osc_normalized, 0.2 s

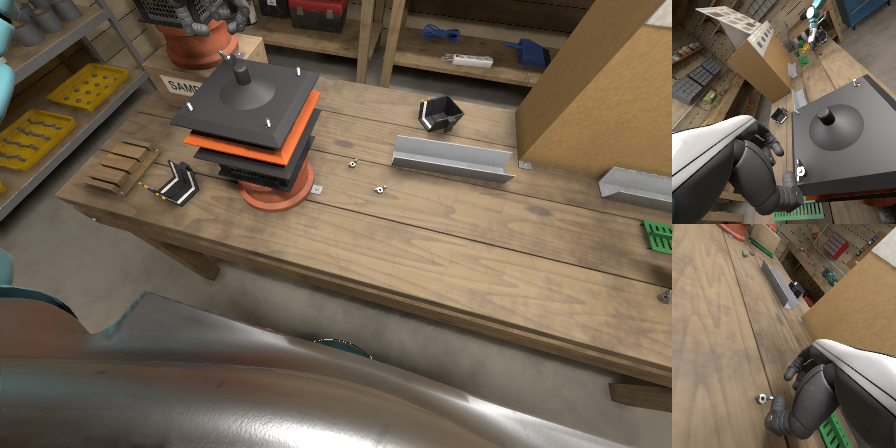R 446 -569 56, 0 0 -100, 79 61 0, 14, tips 17 26 107, 17 67 108, 6 44 74. L 575 334 281, 0 0 -100, -43 90 0, 15, tips 17 -26 106, 17 -68 107, 6 -44 74. Base. Camera 168 18 512, 45 13 -88, 27 -96 0

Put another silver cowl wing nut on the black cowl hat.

[0.015, -0.009, -0.188, 0.000, 0.000, 0.000, 0.70, 0.000, 0.000, 0.000, 0.000, 0.000, 0.000, 0.000, 0.000, 0.000, 0.000, 0.000, 0.000, 0.000, 0.000, 0.000, 0.69, 0.000, 0.000, 0.000, 0.000, 0.000, 0.000, 0.000, 0.000, 0.000, 0.000, 0.000, 0.000]
